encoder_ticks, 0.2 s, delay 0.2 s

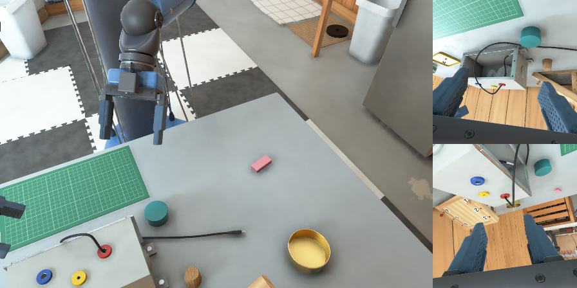R joints 46 29 64 54 -102 -95, 547 -443 194, 44 68 -59, -84 54 0, 50. L joints -51 8 93 -6 -54 9, 449 -211 157, 52 -50 -69, 70 72 0, 94. Torso joints 722. Camera 900 -333 616, -54 39 -74, 59 81 -1
2570,2380,2772,2661,888,962,50,1467,2134,3103,1977,1431,2145,94,722

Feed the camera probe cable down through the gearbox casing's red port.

done
